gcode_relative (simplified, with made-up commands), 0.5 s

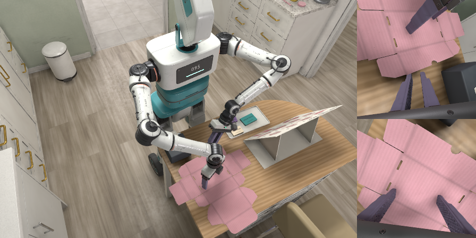R 516 -119 15, 6 2 -100, -33 95 0, 102. L 369 -24 32, 14 -52 -85, -19 -85 49, 20. Base. Camera 834 -520 1183, -50 31 -81, 52 85 1

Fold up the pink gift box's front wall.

T1 G91 G1 X0.0 Y0.0 Z0.0 A0.0 B0.0 C0.0 S103.2
T2 G91 G1 X25.9 Y4.3 Z28.7 A-11.1 B2.8 C-1.4 S20.0
